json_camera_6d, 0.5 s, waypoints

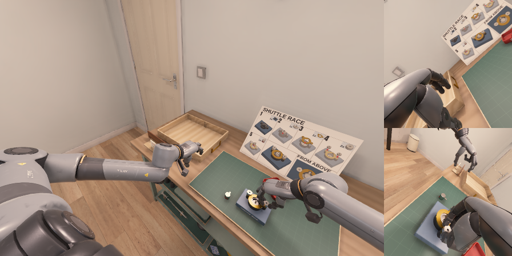R 291 293 565, 0 83 56, -73 -38 57, 10, tips 17 34 122, 25 61 124, 6 61 124, -14 42 57. L 7 143 692, 13 59 80, -64 67 -38, 69, tips 16 -4 124, 27 -89 125, 6 -89 125, -13 -40 67. Camera 1440, 0 -82 -57
{"right": {"position": [0.291, 0.293, 0.565], "rotation": [-0.685, 0.411, -0.602, -0.729, -0.384, 0.567], "gripper": 0.010, "thumb": [0.017, 0.034, 0.122], "index": [0.025, 0.061, 0.124], "middle": [0.006, 0.061, 0.124], "ring": [-0.014, 0.042, 0.057]}, "left": {"position": [0.007, 0.143, 0.692], "rotation": [0.756, 0.462, -0.464, -0.641, 0.666, -0.382], "gripper": 0.069, "thumb": [0.016, -0.004, 0.124], "index": [0.027, -0.089, 0.125], "middle": [0.006, -0.089, 0.125], "ring": [-0.013, -0.040, 0.067]}}

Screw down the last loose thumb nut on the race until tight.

{"right": {"position": [0.292, 0.294, 0.565], "rotation": [-0.992, 0.069, -0.106, -0.126, -0.560, 0.819], "gripper": 0.000, "thumb": [0.020, 0.058, 0.112], "index": [0.024, 0.047, 0.119], "middle": [0.006, 0.048, 0.118], "ring": [-0.013, 0.042, 0.057]}, "left": {"position": [0.008, 0.143, 0.693], "rotation": [0.756, 0.462, -0.464, -0.642, 0.665, -0.382], "gripper": 0.069, "thumb": [0.016, -0.004, 0.124], "index": [0.028, -0.090, 0.125], "middle": [0.006, -0.089, 0.125], "ring": [-0.013, -0.041, 0.066]}}
